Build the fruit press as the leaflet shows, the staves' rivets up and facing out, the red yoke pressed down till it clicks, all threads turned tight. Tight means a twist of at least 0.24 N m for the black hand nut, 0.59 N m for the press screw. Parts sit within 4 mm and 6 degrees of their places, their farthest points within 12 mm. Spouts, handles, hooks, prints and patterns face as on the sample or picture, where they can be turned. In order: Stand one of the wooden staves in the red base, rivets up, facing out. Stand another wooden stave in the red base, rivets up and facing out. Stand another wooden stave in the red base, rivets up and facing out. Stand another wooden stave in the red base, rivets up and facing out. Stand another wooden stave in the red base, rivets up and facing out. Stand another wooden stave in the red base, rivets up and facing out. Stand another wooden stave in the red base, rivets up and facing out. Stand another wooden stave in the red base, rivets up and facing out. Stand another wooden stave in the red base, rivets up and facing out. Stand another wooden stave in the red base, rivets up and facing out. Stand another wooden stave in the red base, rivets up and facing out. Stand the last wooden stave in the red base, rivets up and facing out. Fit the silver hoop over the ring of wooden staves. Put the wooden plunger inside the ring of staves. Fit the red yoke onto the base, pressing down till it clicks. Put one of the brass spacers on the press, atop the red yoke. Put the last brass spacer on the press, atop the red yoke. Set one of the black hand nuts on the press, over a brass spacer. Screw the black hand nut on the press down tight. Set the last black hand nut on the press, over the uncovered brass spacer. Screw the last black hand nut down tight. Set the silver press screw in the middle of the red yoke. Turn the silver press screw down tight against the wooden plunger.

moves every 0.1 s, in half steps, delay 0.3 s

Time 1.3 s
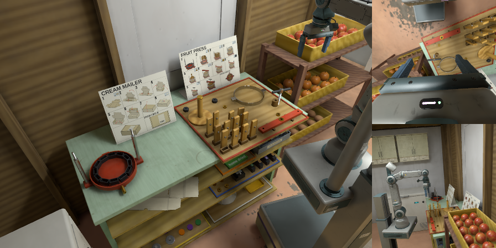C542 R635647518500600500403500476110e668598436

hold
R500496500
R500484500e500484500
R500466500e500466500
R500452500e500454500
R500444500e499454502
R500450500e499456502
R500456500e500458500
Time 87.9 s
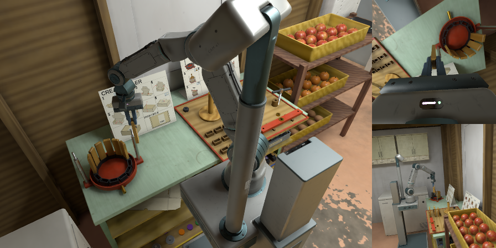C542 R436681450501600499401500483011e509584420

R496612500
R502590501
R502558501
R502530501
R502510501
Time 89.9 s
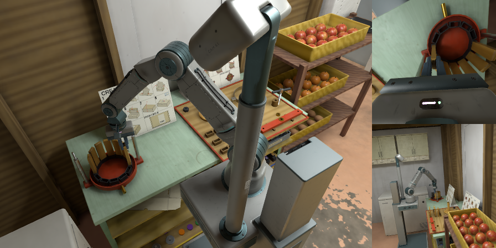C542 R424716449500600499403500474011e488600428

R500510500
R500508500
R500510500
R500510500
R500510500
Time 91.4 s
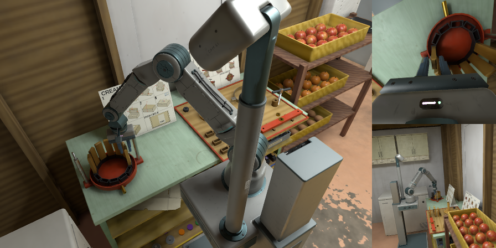C542 R424721449500600499403500474026e486602429

hold
R502492501
R504478502
R513454505500496500500
R529434509500490500500
R556434521500478500500
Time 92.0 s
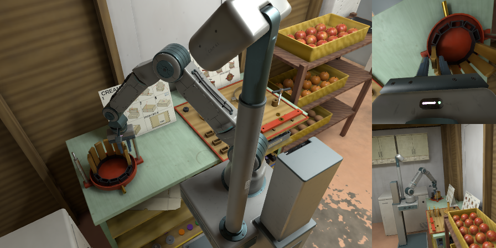C542 R424720449500600499403500474026e487601429

R587448531500466500500
R608474542500456500500
R624494546501452498500
R629508548501450498500
R629512548501448498500
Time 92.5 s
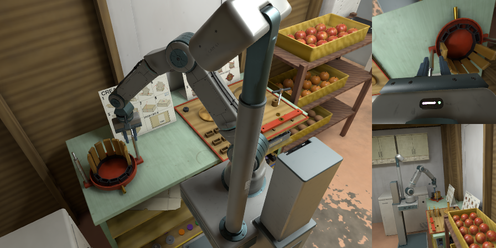C542 R438705454500600500410499456026e504590429

R629512548500448500500
R629510548500448500500
R629510548501448498500
R629512548501448498500
R629512548501448498500
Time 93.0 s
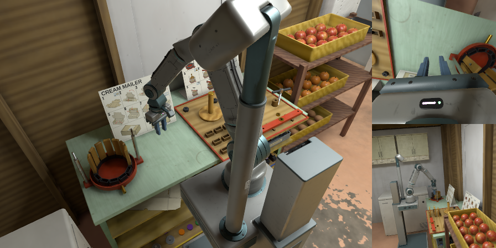C542 R471707466500600500439500421026e522583432

R629512548500448500500e567498516
R628510547500446500500
R629510548501446498500
R629510548501448498500
R629512550500448500500
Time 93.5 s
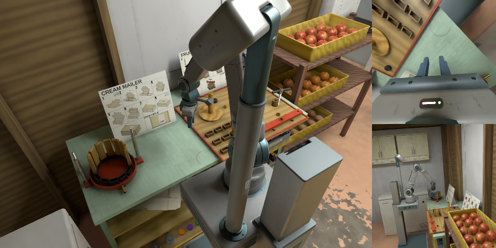C542 R505710479500600501481501402026e539582435

R629512550500448500500
R626510547501450498500
R611508541501454498500
R592508535500462500500
R560506522500476500500
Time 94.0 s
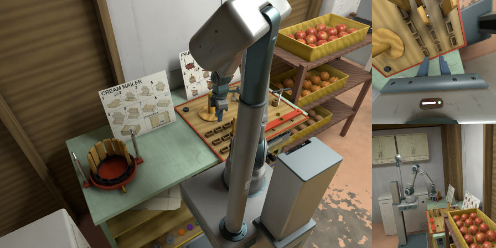C542 R535713491499600501523501403026e553584439

R530502512501488498500
R507500503
hold
R500500500500500500500
hold
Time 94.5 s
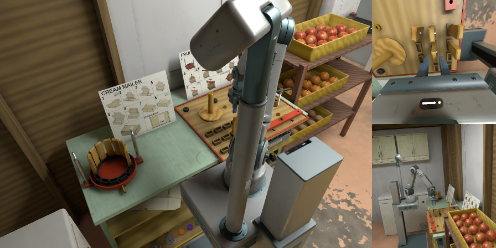C542 R556715498500600500549501413026e565587443

hold
hold
R500506500
R500514500500498500500
R500530500
R500540500
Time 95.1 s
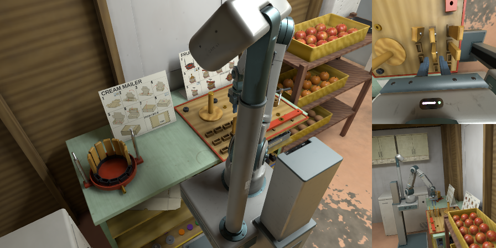C542 R556715498500600501549501413026e565587443

R500534500
R500520500
R500508500
hold
hold
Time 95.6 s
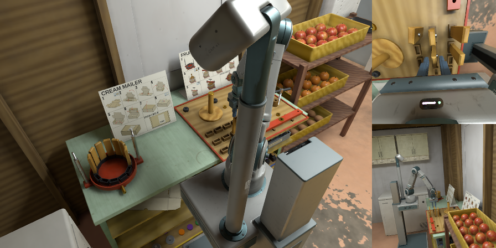C542 R556722498500600500550500414026e566591448

R501500498500500500474
hold
hold
hold
hold
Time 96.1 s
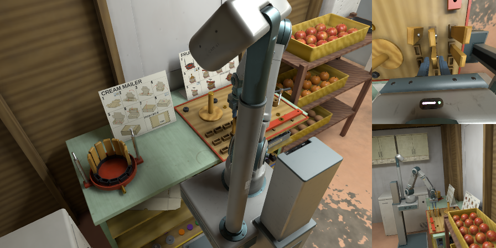C542 R556723498500600501550501413011e566591449

hold
R500492500
R500478500
R494454498
R483432493500504500500
R457428483500510500500
R428436471499516502500
R402454460500522500500
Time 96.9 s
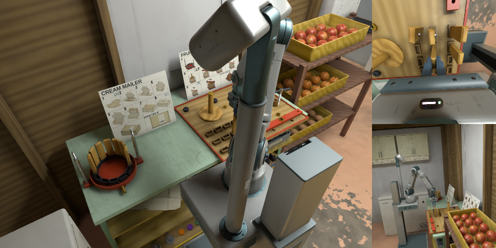C542 R555717498500600501550501413011e564587442

R386468452500526500500
R377478448500528500500
R375478447499528502500
R377478448499530502500
R377478448499530502500
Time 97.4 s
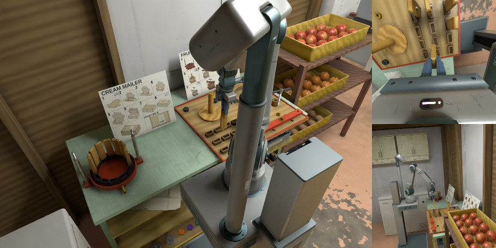C542 R533703488500600501533501406011e550580430

R376478450500528500500
R374478449500528500500
R376478450499530502500
R376478450499530502500
R376478450499528502500
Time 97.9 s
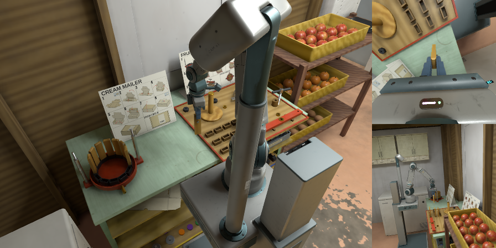C542 R500697475500600501509501400011e539578424

R374478449500528500500
R374478449500530500500
R374478449499530502500
R376478450499530502500e441522523
R377478448499528502500
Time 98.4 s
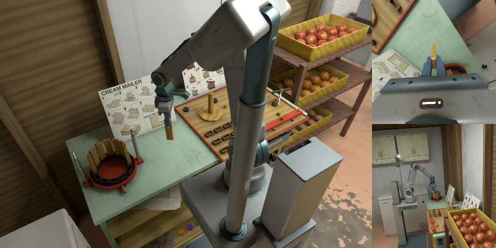C542 R467692461501600501483501402011e527581427

R374482449499528502500
R375486447499530502500
R374490449500530500500
R374494449500528500500
R372498448501528503500
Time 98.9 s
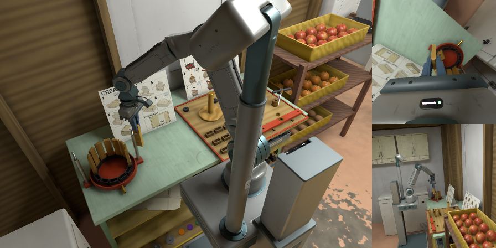C542 R438687449500600500460500408011e513586431

R377504448501528503500
R391518454499526502500
R411540464499522502500
R442574479499514502500
R470600490
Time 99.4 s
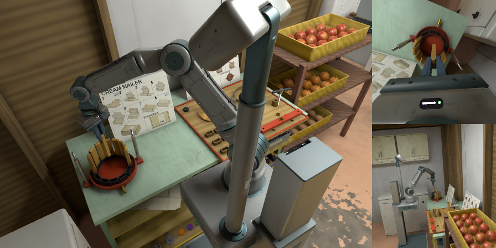C542 R402686434500600500436501423011e484603428

R490604498500502500500
R497592501e478538513
R502560501e488524513
R502530501
R502508501
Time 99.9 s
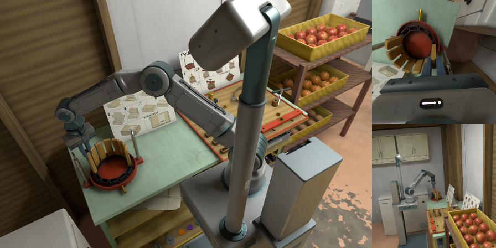C542 R391708430501600500429501429011e472617428

hold
hold
hold
hold
hold
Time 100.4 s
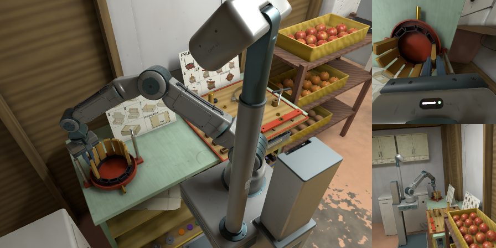C542 R391714430500600500429500429011e471618428

hold
R500500500
R499502502
R499504502
R501506503
R502508501
R500510500
R500510500
R500510500
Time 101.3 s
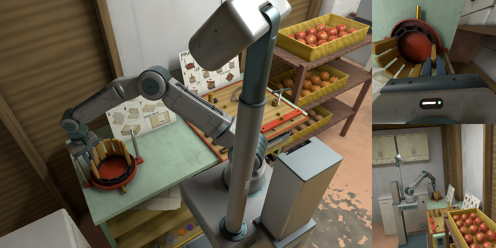C542 R391715430500600500429500429011e471619429

R502510501
R500510500
R500510500
R500508500
R500508500
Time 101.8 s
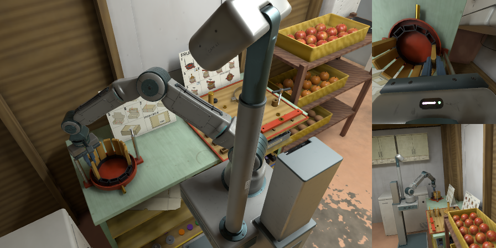C542 R391718430500600500429500429011e470620429

R500508500
R500508500
hold
R502500501500500500515
hold
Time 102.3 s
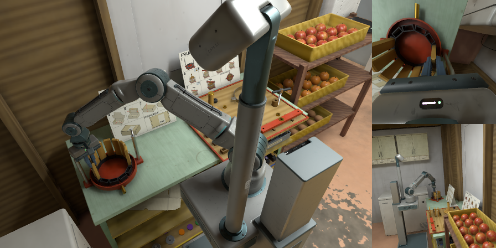C542 R391720430500600500429500429011e470621429

R500500500
hold
hold
hold
R503492499
R504480500
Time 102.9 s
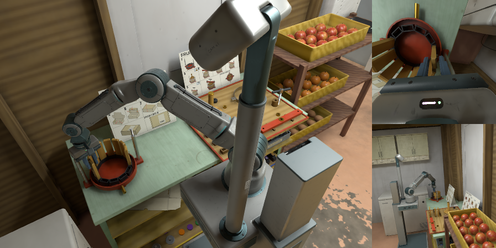C542 R391721430500600500429500429026e470622429

R514462503499498502500
R529450509499494502500
R561456520502486501500
R590470528501480498500
R613486535501476498500
